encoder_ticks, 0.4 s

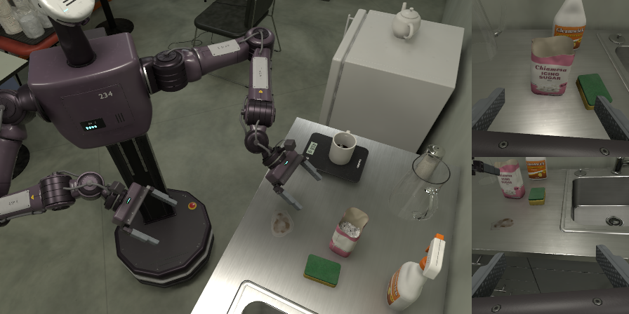R joints 42 32 -51 125 -46 -39 -103, 458 94 192, 51 72 -47, 82 -58 0, 110. L joints 92 100 -99 125 -43 -51 -51, 492 505 174, 68 50 -53, 59 -81 0, 110. Torso joints 785. Camera 939 171 1009, -60 17 -78, 32 95 -4
2524,2410,1468,3470,1520,1606,873,110,3098,3187,919,3466,1557,1466,1466,110,785

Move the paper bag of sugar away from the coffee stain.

done
